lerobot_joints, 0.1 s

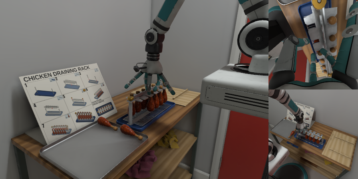R joints 1 20 129 -1 28 67, 473 -10 950, 5 -1 -100, 39 -92 3, 45, tips 0 -30 147, 112 -36 130, 18 25 147, -17 24 147, -111 -36 131. Torso joints 745. Base. Camera 0 747 1234, 57 -76 -30, -79 -61 2
{"j1.pos": 1.1, "j2.pos": 20.5, "j3.pos": 128.8, "j4.pos": -1.3, "j5.pos": 27.9, "j6.pos": 67.2, "grip.pos": 28, "thumb_x.pos": 0.0, "thumb_y.pos": -30.2, "thumb_z.pos": 146.5, "index_x.pos": 112.4, "index_y.pos": -36.2, "index_z.pos": 129.5, "middle_x.pos": 18.4, "middle_y.pos": 25.1, "middle_z.pos": 146.8, "ring_x.pos": -17.4, "ring_y.pos": 24.3, "ring_z.pos": 146.7, "little_x.pos": -111.2, "little_y.pos": -36.5, "little_z.pos": 130.6, "t1.pos": 745.1, "forward.pos": 0.0, "left.pos": 0.0, "turn_left.pos": 0.0}

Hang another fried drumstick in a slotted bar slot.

{"j1.pos": -4.5, "j2.pos": 20.1, "j3.pos": 131.0, "j4.pos": -4.1, "j5.pos": 25.2, "j6.pos": 55.1, "grip.pos": 28, "thumb_x.pos": 0.0, "thumb_y.pos": -30.5, "thumb_z.pos": 146.5, "index_x.pos": 112.8, "index_y.pos": -36.4, "index_z.pos": 129.0, "middle_x.pos": 18.2, "middle_y.pos": 24.7, "middle_z.pos": 146.6, "ring_x.pos": -17.4, "ring_y.pos": 23.8, "ring_z.pos": 146.4, "little_x.pos": -113.1, "little_y.pos": -37.1, "little_z.pos": 128.6, "t1.pos": 745.2, "forward.pos": 0.0, "left.pos": -0.2, "turn_left.pos": 0.0}
